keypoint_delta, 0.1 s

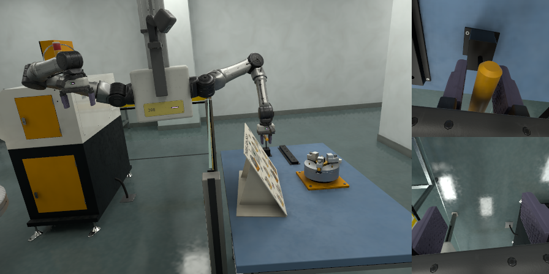R -538 165 1126, 0 100 0, -99 0 -11, 94. L 309 541 1538, 0 100 0, -100 0 2, 34. Base. Camera 628, -3 30 95, 100 9 0

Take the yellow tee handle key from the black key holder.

L500500500532500499468499500 B500500500
